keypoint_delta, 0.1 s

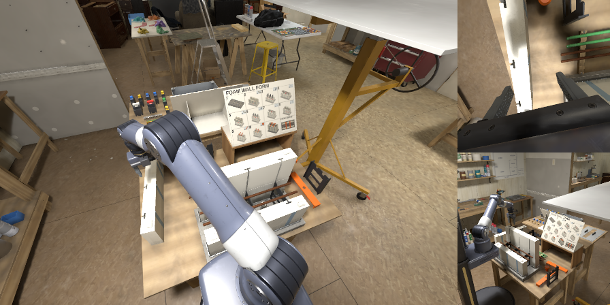R -343 639 491, 0 100 0, 88 0 47, 83. Base. Head -20 47. Camera 920, 0 73 68, 100 0 0

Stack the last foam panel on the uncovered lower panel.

R470542503493500512505501486 B500500500
